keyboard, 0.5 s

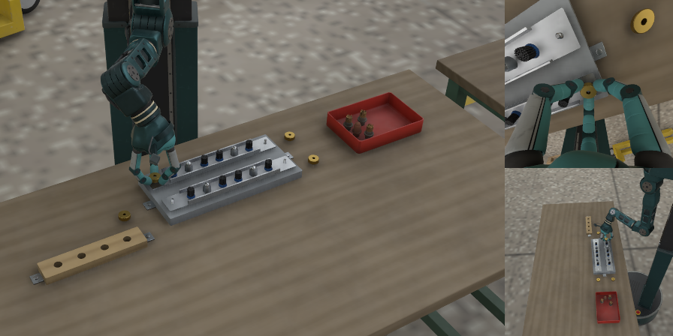R -172 1188 1440, 0 100 1, -92 -1 38, 19, tips 0 -18 152, 14 8 152, -16 9 152. Base. Camera 1229, 2 63 78, 100 -4 0

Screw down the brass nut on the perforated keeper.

> d1 r1 e41 x15 thumb 0 -7 2 index 8 4 5 middle -11 6 6
